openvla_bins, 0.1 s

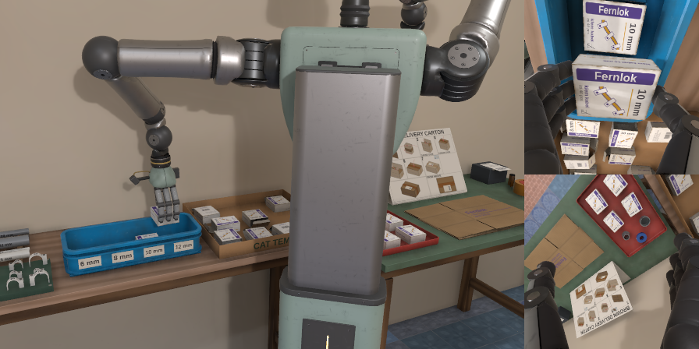R 462 -277 1558, -2 95 30, -98 -8 20, 126, tips 0 -75 145, 23 74 147, 0 74 147, -23 74 147. L -302 112 1492, 0 95 32, -45 -28 85, 80, tips 0 52 145, 23 -46 146, 0 -45 147, -23 -46 146. Base. Camera 1488, 2 -95 -30

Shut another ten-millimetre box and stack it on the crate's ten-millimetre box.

128 128 128 128 128 128 255 128 128 128 128 128 128 128 128 128 128 128 128 126 129 127 129 129 129 132 128 128 128 128 128 128 128 128 128 128 128 128 128 128 128
